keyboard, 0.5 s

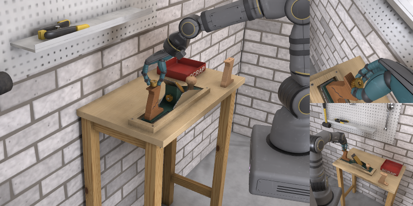R 14 527 1233, 1 100 0, -96 1 30, 18, tips 13 26 104, 21 56 105, 5 55 105. Base. Camera 669, 1 44 90, 100 -3 0

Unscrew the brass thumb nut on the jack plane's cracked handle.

> q50 x15
